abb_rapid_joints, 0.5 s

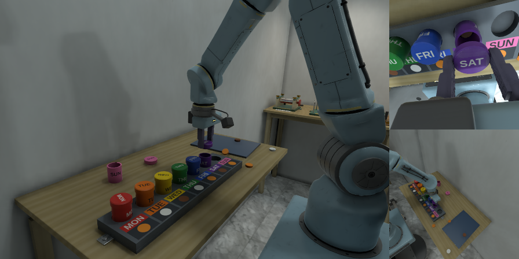R joints -30 18 -33 126 3 45 -26, 436 11 100, 1 0 -100, 1 -100 0, 41. Torso joints 481. Base. Camera 73 585 343, 54 -79 -28, -82 -57 3
MoveAbsJ [-29.9,17.8,-33.3,126.5,3.2,45.5,-26.0], vmax, fine, tool0;
g_MoveTo 41.0;
Set_torso [480.7];
Set_base [0.0,0.0,0.0];

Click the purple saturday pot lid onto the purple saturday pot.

MoveAbsJ [-29.5,20.6,-33.4,128.1,8.4,41.3,-28.7], vmax, fine, tool0;
g_MoveTo 31.5;
Set_torso [481.9];
Set_base [0.0,-0.1,0.0];
